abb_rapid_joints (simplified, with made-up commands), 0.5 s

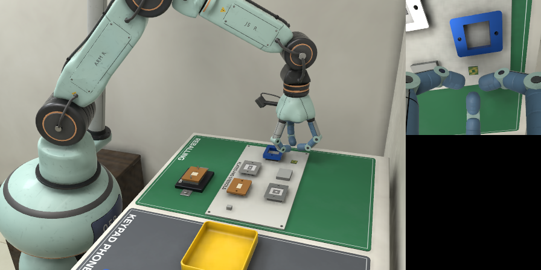R joints -19 23 88 -5 58 -29, 494 169 41, 1 0 -100, 65 76 1, 18, tips 0 -20 131, 14 8 130, -14 8 131. Torso joints 159. Camera 622 -768 552, -33 83 -45, 94 34 -5
MoveAbsJ [-19.0,23.4,87.7,-4.7,57.7,-28.6], v10, fine, tool0;
g_MoveTo 18.4;
Set_thumb [0.0,-19.9,131.2];
Set_index [14.0,7.8,130.3];
Set_middle [-13.7,7.7,130.6];
Set_torso [158.8];

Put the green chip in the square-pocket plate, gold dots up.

MoveAbsJ [-18.8,25.4,89.2,-4.8,54.2,-28.6], v60, fine, tool0;
g_MoveTo 23.8;
Set_thumb [0.0,-20.2,132.4];
Set_index [17.1,10.1,132.6];
Set_middle [-17.6,10.0,132.9];
